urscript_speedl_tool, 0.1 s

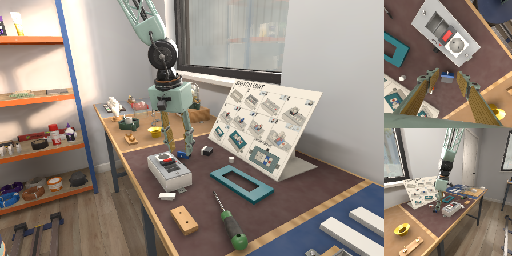R -54 334 748, 9 98 18, -89 0 45, 61. Base. Camera 390, -1 33 94, 100 3 0

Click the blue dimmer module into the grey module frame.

speedl(in_tool([0.002, 0.003, 0.066, 0.00, 0.00, 0.00]), a=5)
rq_move(166)
set_base([0.000, 0.000, 0.00])
